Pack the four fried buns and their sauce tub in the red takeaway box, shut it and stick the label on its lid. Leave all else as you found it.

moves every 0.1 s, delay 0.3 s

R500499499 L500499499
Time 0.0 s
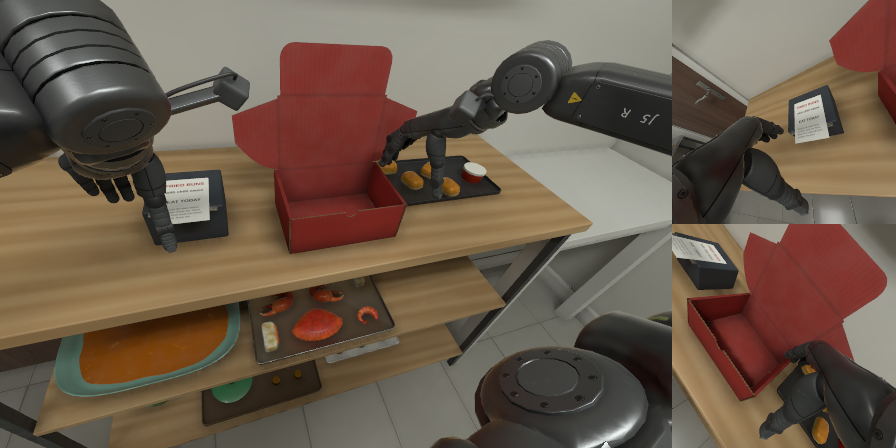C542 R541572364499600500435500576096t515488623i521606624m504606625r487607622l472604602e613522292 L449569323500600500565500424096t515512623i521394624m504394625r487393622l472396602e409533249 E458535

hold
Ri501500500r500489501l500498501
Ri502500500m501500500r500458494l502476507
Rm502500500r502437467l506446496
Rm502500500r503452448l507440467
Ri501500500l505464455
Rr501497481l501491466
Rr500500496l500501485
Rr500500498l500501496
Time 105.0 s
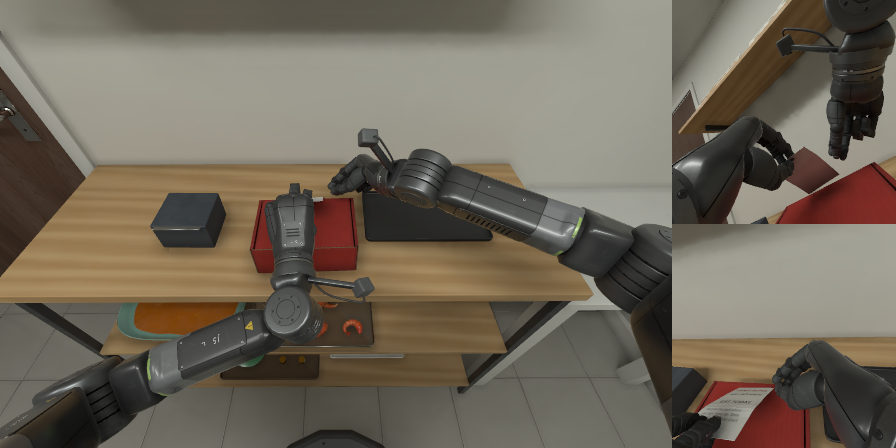C547 R500606373430571510514500599000t516543623i524551626m505549625r490542560l478540555e596577300 L484597355492542590503591458000t516462623i523450624m505451624r490458556l478458551e415618276 E500546

L498513497e496500497
L498517495
R495499498 L498519493499500500500
R485500495 L499519491496500500500t500491497i498506498r500499500
R472502492e482504509 L499516491493500499500
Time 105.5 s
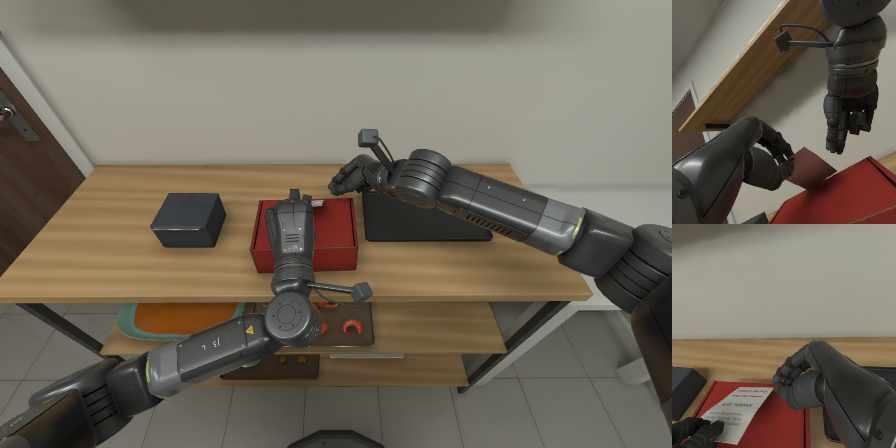C547 R500606373430571510514500599000t516543623i524551625m505549625r490542560l478540555e596577300 L484601354492542590504591458000t516462623i523450624m505451624r490458556l478458551e414618274 E500546

R460503489m500499500e473506512 L500512492490500499500
R461507489m500499499 L500508495490500499500
R472514490 L500503497
R486519493
R495518495
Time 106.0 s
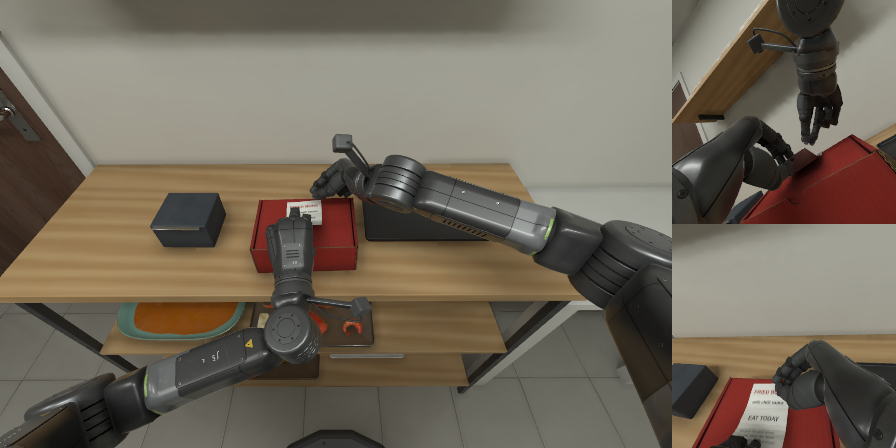C547 R487608370430571510514500599000t516543623i524551625m505548625r490542560l478540555e587580304 L484610350492553585504585447000t515462623i523451624m505451624r490457556l478458551e414620271 E500546

R500515497
R501513498i499497499
R501514498
R501514498
hold
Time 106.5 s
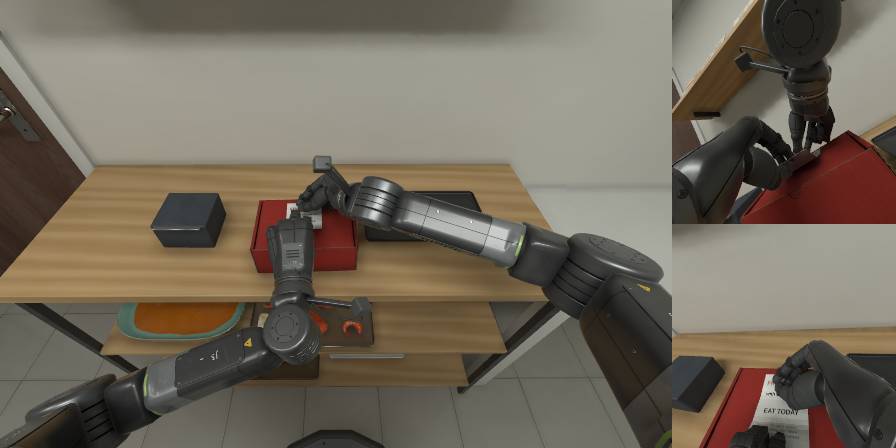C547 R483614369429570511514499599000t516543623i524551625m505547623r490542560l478540555e584585304 L484610350492554584504584446000t515462623i523451624m505451624r490457556l478458551e414620271 E500546

Rm500501502
hold
hold
hold
Rt500501500 L500499501
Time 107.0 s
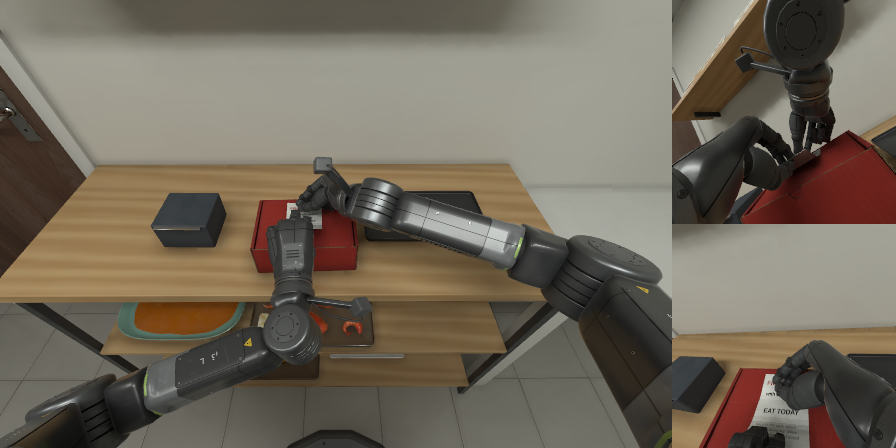C547 R483614369429569511514499599000t516542623i524551625m505547623r490542560l478540555e584585304 L484610350492554584504584446000t515462623i523451624m505451624r490457556l478458551e414620272 E500546

L499499502
hold
hold
hold
R501514501m499502502 Lt500495498i499503499m500503498
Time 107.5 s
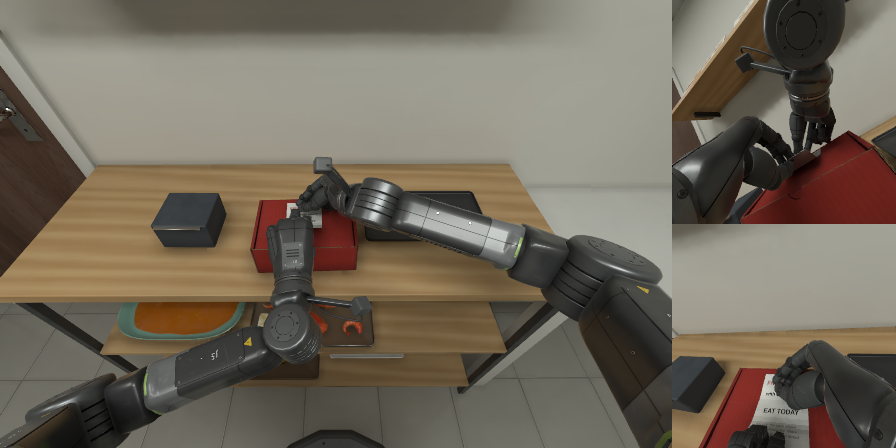C547 R483614369429569511514499599000t516542623i524551625m505547623r490542560l478540555e584585304 L484610351493554584504584446000t515462623i523451624m505451624r490457556l478458551e414620272 E500546

R501514504 Lt500499500i500501500m500501500
R501515507t501501499 Lt500501500i500499500m500499500
R502515509 L500500500t500501500i500498500m500498500
R502515509e496499502 Lt500502500i500497500m500497500
R503514508 Lt499503500i500497500m500497500
R503514506 L500500497t499505500i500496500m500497500
